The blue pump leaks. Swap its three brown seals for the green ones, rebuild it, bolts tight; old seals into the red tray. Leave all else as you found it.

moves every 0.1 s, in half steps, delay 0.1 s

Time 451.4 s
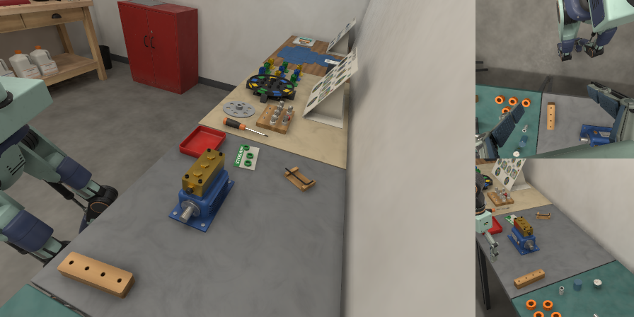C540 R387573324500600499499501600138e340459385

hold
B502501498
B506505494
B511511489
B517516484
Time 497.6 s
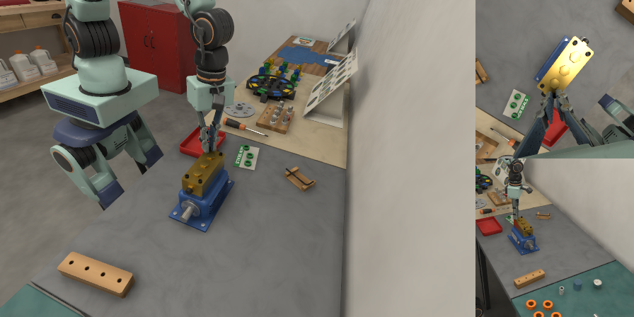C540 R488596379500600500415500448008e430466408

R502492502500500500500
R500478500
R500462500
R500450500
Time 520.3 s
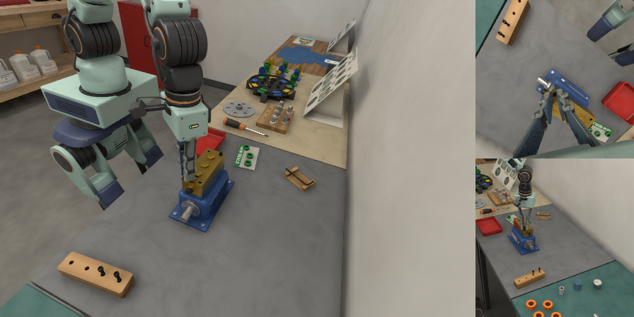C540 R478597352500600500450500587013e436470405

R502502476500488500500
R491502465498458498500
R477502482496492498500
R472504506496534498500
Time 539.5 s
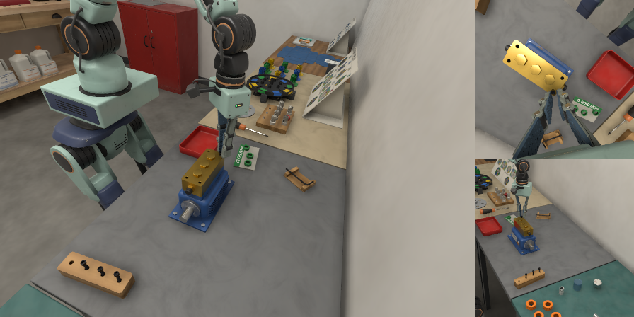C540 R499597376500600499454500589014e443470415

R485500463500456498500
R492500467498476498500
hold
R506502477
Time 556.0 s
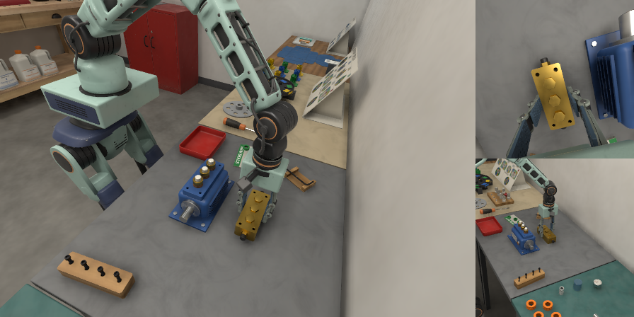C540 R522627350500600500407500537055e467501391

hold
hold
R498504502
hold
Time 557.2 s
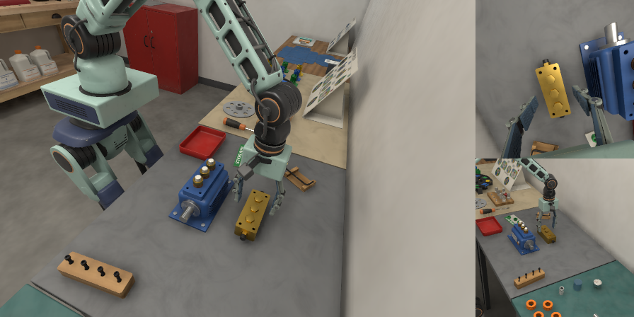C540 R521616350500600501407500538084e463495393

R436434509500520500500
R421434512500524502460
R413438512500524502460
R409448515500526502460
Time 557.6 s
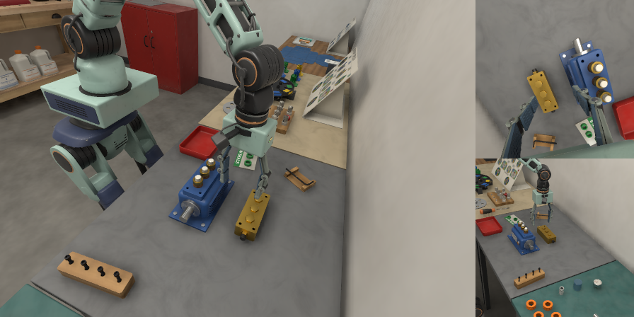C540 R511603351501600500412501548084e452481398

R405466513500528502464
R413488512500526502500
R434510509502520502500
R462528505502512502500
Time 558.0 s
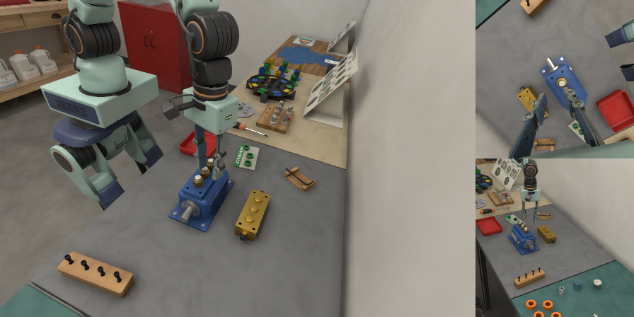C540 R491594354501600499423501564040e438470405

R482540501
R496544500e525516492
R500542500e527516492
R502532502e519512491
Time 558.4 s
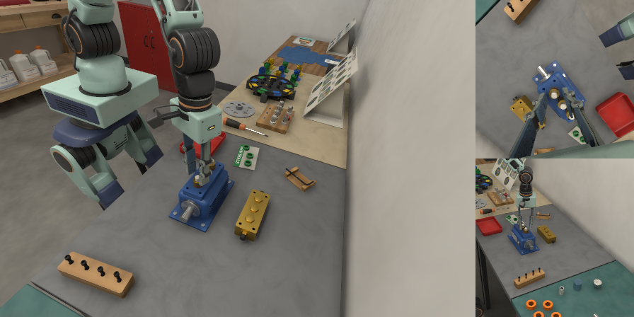C540 R483601355501600500429500570038e440472404

R500514500e508506493
hold
R500500500
R500500500500500500481
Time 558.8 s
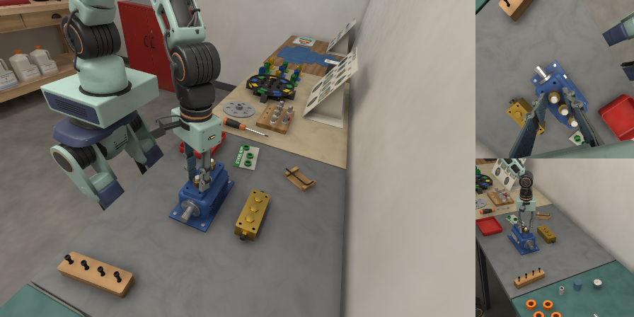C540 R483606355500600500429500570038e442473402

hold
hold
hold
hold
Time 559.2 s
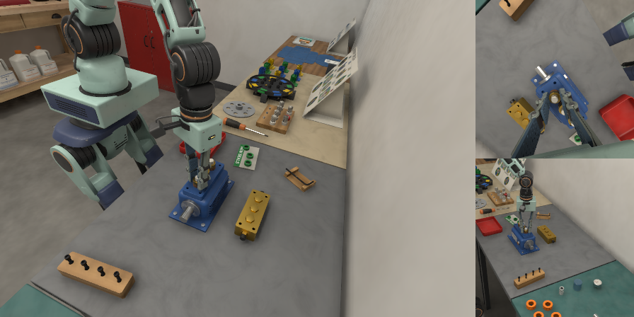C540 R483606355501600500429500570024e442473402

hold
R498500502500500500494
hold
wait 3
R498482502
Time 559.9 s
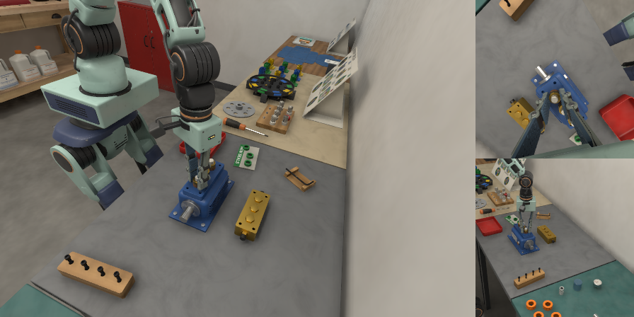C540 R483606355501600500429501570023e442473402

R498466502
R498452502
R498452504
R497458514500500502500
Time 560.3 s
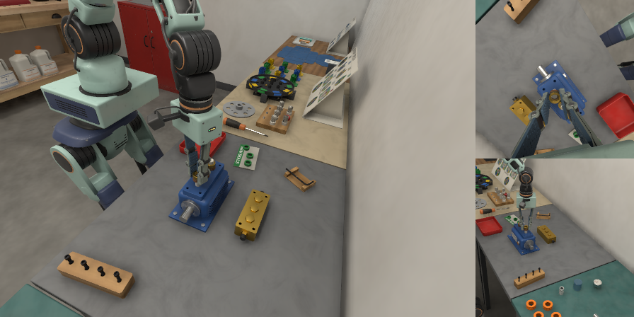C540 R483600355501600500429501570023e439471405

R498468528
R496484552
R493494575
R493502591
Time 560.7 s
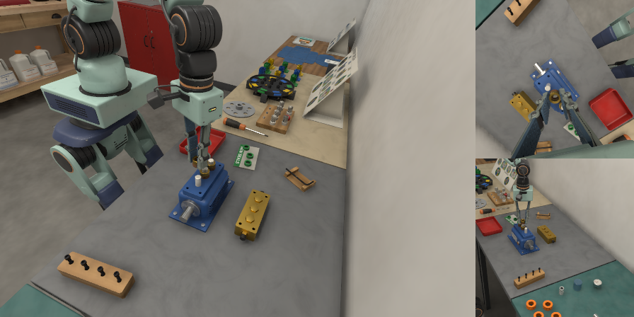C540 R483593362500600500429500570023e434467410

R491508603
R489520603
R489534601
R491546595
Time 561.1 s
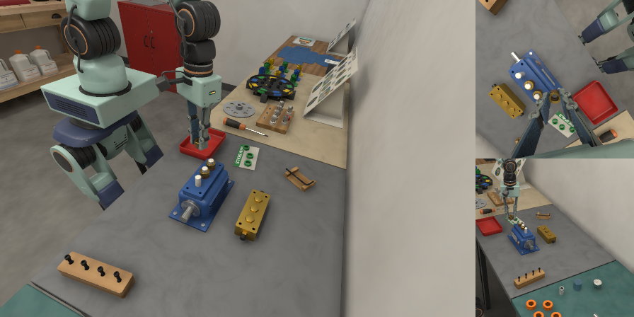C540 R481594380500600499429501570023e428463419

R493554591
R492560589
R492560585
R493554575
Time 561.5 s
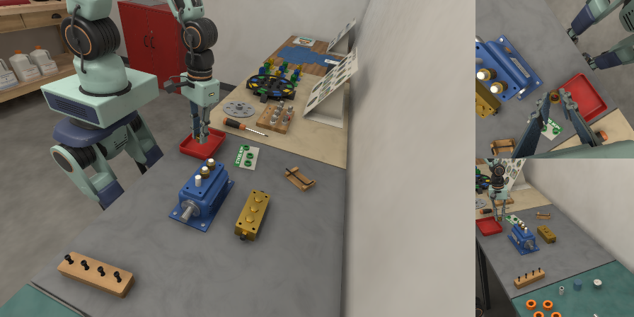C540 R479605401500600499429500570023e432464423

R493550563
R495540542
R498530524
R501514510
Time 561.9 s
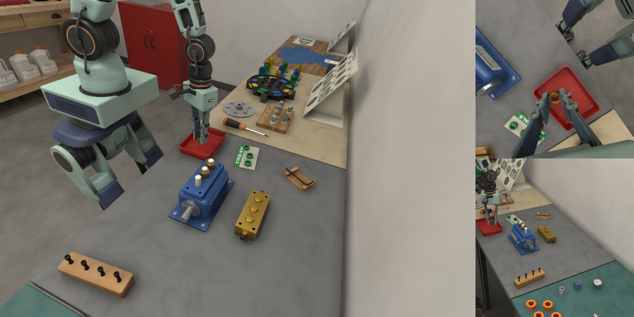C540 R478618417500600500429500570023e441468426

R500504502
hold
hold
hold
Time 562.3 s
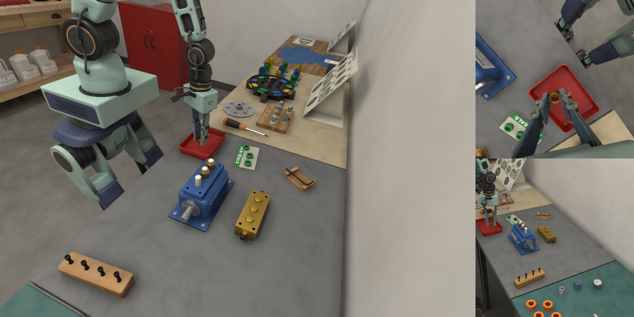C540 R478620419500600500429500570023e443469426

hold
R502500500
hold
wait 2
R500516498
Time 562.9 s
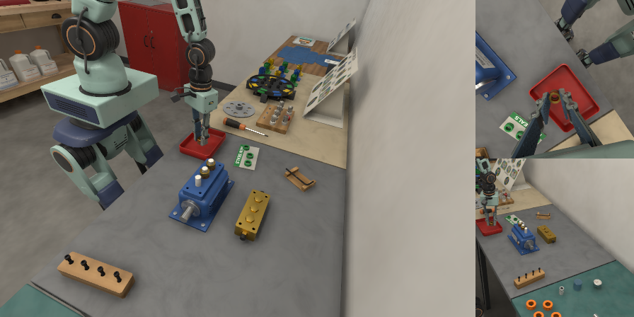C540 R478620419500600500429500570023e443469426

R500530498
R500536500
R500532500
R500524500
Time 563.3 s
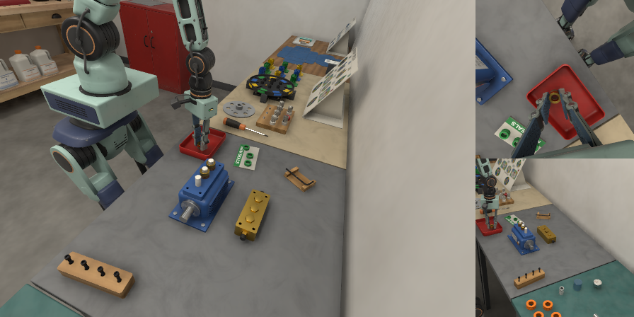C540 R478625418500600500429500570023e449472425

R500516500
hold
R500504500
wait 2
R500502500
R500500500500500500512
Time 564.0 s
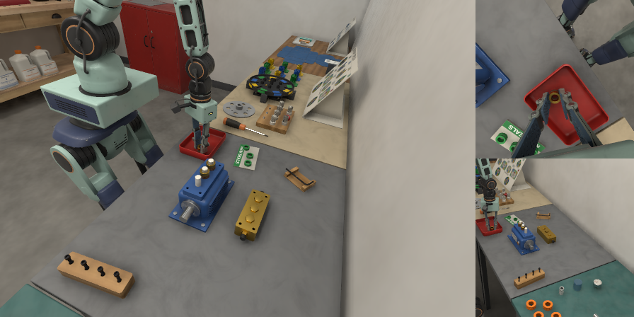C540 R478628419500600500429500570023e452474424

hold
hold
hold
R500498500
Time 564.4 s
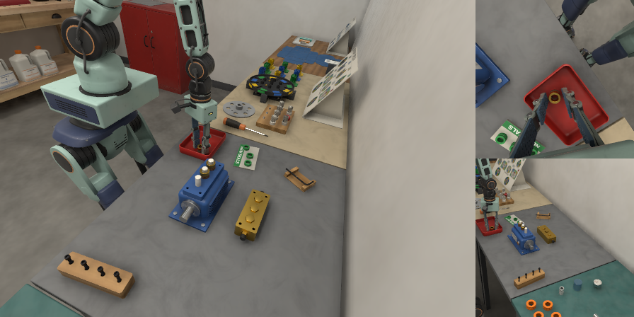C540 R478629419500600500428500570036e452474424

R500490500
R498484500
R498488500
hold
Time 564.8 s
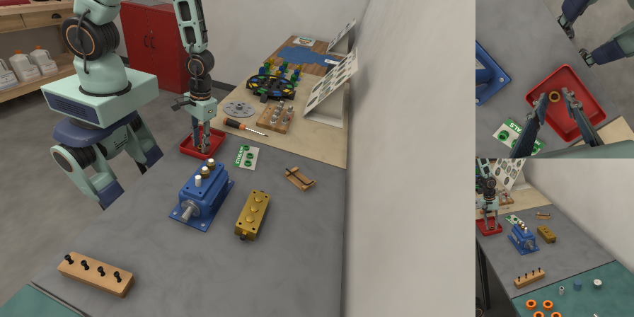C540 R478626419500600500429500570036e450473424

hold
R500500500500500500483
hold
hold
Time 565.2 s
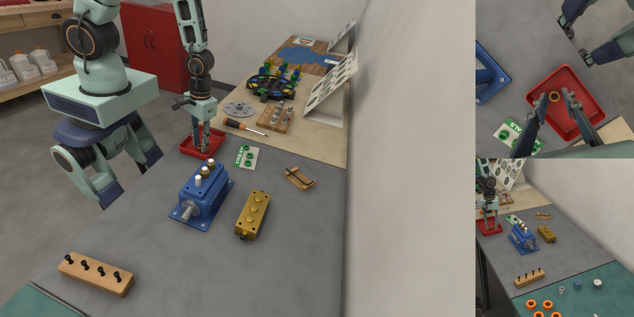C540 R478626419500600500429500570033e450473424

hold
hold
hold
R500500500500500500494
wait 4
R500478500
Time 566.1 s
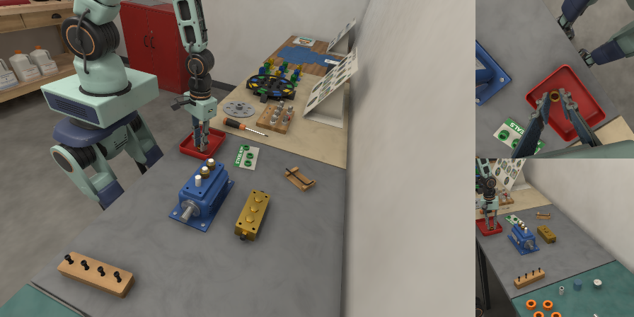C540 R478626419500600500429500570023e450473424

R502458498
R512460497500496500500
R528472494500492502500
R551484490500488502500e510506505
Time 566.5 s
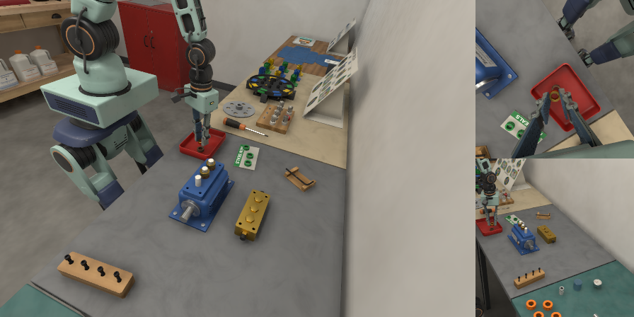C540 R480619418501600500427500569023e443469425

R569494485500484500500
R585502482500478500500
R599504479500476498500
R603504477500474498500
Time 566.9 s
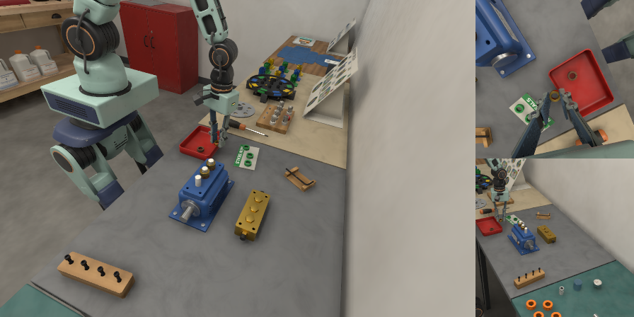C540 R496618414499600500418499558023e449472425

R599504479500474498500
R587506482500478498500
R575508485500482498500
R553508488500488498500
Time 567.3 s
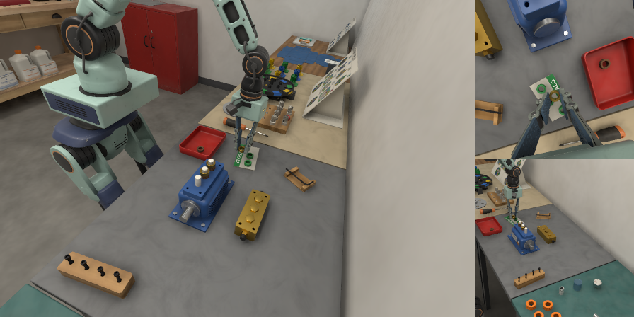C540 R516619410499600500409499542023e460481420

R533510492500492498500
R516506497
R504502500
hold
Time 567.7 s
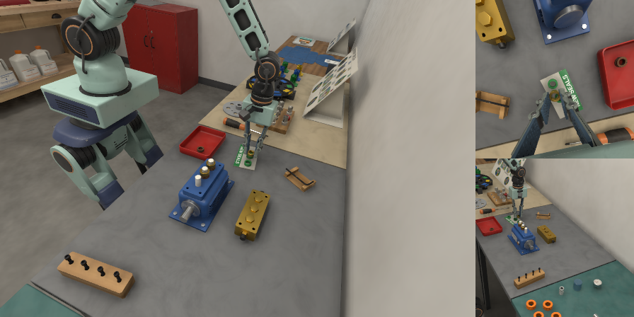C540 R523621408500600500407500537023e464485418

hold
R495508488
R490516479
R490520477
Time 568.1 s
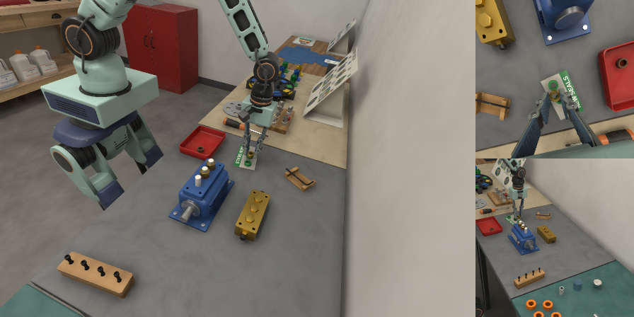C540 R522622407500600500407500537023e465485418

R493518482
R495518490
R498514496
R500508498
